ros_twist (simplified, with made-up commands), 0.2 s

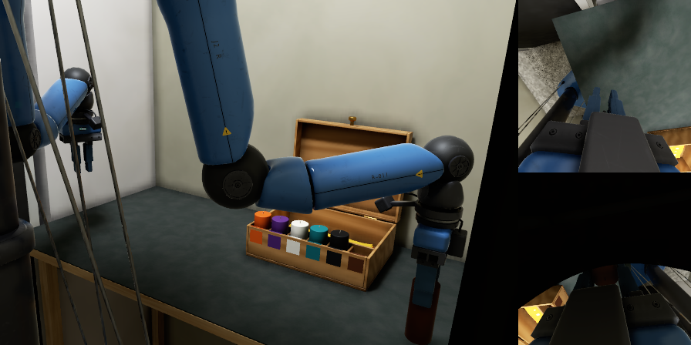R 310 -526 154, 0 0 -100, -100 -2 0, 43. L 354 366 203, 0 0 -100, 92 -39 0, 18. Base. Camera -393 -601 527, 84 48 -27, 50 -86 4

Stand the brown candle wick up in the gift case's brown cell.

right_twist: {linear: {x: 0.041, y: 0.032, z: 0.135}, angular: {x: 0.00, y: 0.00, z: 0.00}}
right_gripper: {position: 0.034}
left_twist: {linear: {x: 0.000, y: 0.000, z: 0.000}, angular: {x: 0.00, y: 0.00, z: 0.00}}
left_gripper: {position: 0.018}
cmd_vel: {linear: {x: 0.000, y: 0.000}, angular: {z: 0.00}}
